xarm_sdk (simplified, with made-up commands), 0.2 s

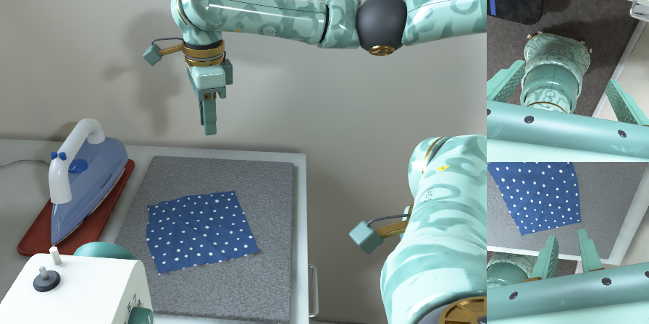R 598 -342 961, 0 1 -100, 36 -93 -1, 28. L 285 -21 896, 0 0 -100, 0 -100 0, 110. Camera 459 373 1384, 9 -81 -57, -99 -10 -1
right.set_servo_cartesian([598.1, -342.4, 961.4, -179.4, 0.0, 20.8])
right.set_gripper_position(213)
left.set_servo_cartesian([284.5, -20.9, 896.3, 180.0, 0.3, 0.0])
left.set_gripper_position(850)

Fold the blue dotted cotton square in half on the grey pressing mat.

right.set_servo_cartesian([598.4, -341.6, 939.8, -179.3, 0.1, 20.8])
left.set_servo_cartesian([284.1, -21.2, 874.9, 179.9, 0.5, 0.0])
